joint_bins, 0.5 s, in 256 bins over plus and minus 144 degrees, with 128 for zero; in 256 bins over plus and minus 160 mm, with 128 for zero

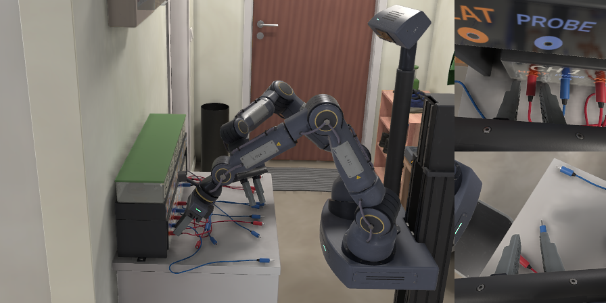R joints -3 51 50 81 -18 69 -71, 403 117 100, -33 47 -82, 83 56 0, 25. L joints -25 35 -31 91 -5 22 2, 630 217 54, 57 0 -82, 0 -100 0, 25. Torso joints 346. Base. Camera 471 1699 858, 1 -93 -36, -100 -2 1

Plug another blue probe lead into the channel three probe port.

126 131 127 126 127 128 127 57 102 125 101 139 122 132 152 57 128 128 128 128
